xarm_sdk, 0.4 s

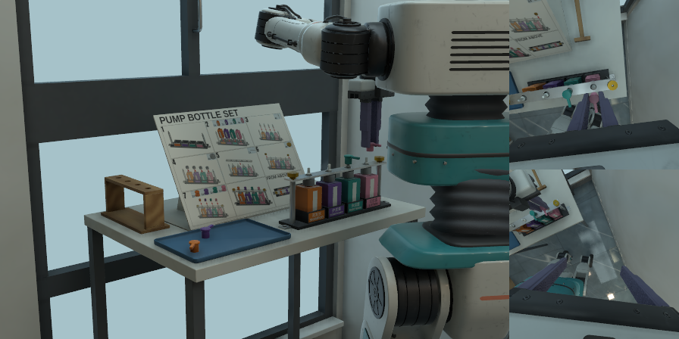R 315 -199 421, 0 0 -100, 0 -100 0, 128. L 470 57 181, 0 0 -100, 52 -85 0, 22. Base. Camera -1168 563 465, 97 -12 -21, -12 -99 0
right.set_servo_cartesian([315.2, -198.5, 420.7, -180.0, 0.0, 0.0])
right.set_gripper_position(850)
left.set_servo_cartesian([469.5, 56.9, 181.0, 180.0, 0.2, 31.3])
left.set_gripper_position(143)
base.move(0.0, 0.0, 0.0)

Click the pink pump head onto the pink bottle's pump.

left.set_servo_cartesian([479.9, 63.1, 168.7, 179.9, 0.0, 30.8])
left.set_gripper_position(0)
